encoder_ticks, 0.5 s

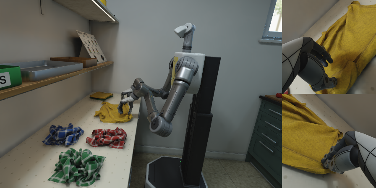R joints 7 30 -33 127 6 -80 36, 525 -195 835, 7 1 -100, 98 17 7, 0, tips 18 50 134, 27 55 136, 4 51 136, -12 52 132. L joints 17 27 -56 131 -4 -95 58, 469 85 850, 4 0 -100, -99 12 -4, 38, tips 14 -24 134, 25 -78 135, 6 -77 136, -12 -79 131. Torso joints 750. Base. Camera 275 1207 1313, 7 -96 -26, -99 -9 7
2132,2385,1678,3491,2122,1143,2460,0,18,50,134,27,55,136,4,51,136,-12,52,132,2244,2355,1413,3541,1999,965,2709,38,14,-24,134,25,-78,135,6,-77,136,-12,-79,131,750,0,0,2048

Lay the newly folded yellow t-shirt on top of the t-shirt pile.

2132,2385,1678,3491,2122,1143,2460,0,23,84,113,19,30,123,6,39,129,-12,52,132,2227,2343,1408,3499,1986,988,2723,38,14,-24,134,25,-78,135,6,-77,136,-12,-79,131,750,0,0,2048
